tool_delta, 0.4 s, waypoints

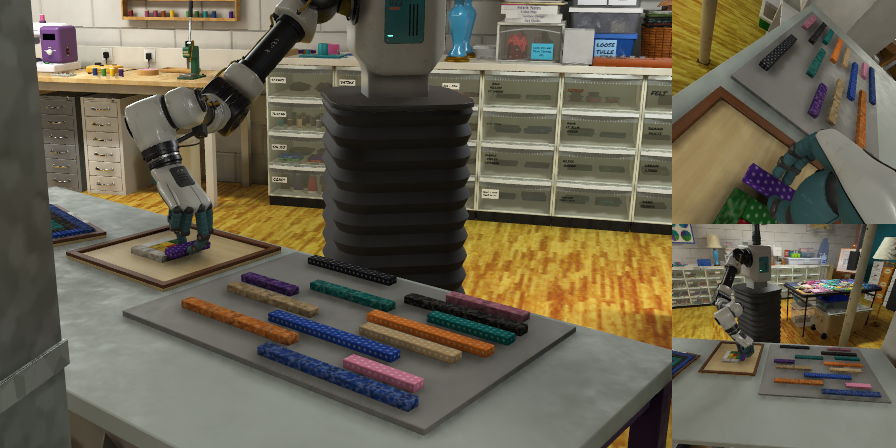R -256 437 1432, -12 99 12, 75 17 -64, 18, tips 15 30 124, 23 63 126, 7 63 125, -10 43 57, -22 41 52. Base. Camera 1316, 0 27 96, 100 0 0

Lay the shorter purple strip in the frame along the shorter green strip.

R500497510508501500486t500506499i500497499m500498499r500500500l501499501
